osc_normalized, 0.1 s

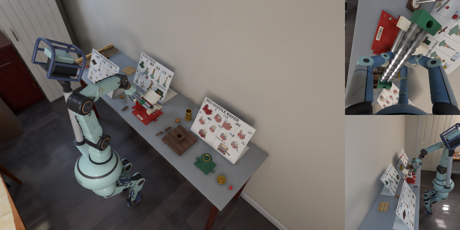R 374 113 248, 43 9 -90, 90 -3 42, 32, tips 0 -31 147, 15 13 144, -16 13 144. Base. Camera -227 -955 1396, 44 48 -76, 73 -69 -2

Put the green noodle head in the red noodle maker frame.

[-0.006, -0.004, -0.032, -0.012, 0.027, 0.000, 0.76, 0.000, 0.000, 0.000, 0.000, 0.000, 0.000, 0.000, 0.000, 0.000, 0.000, 0.000, 0.000]
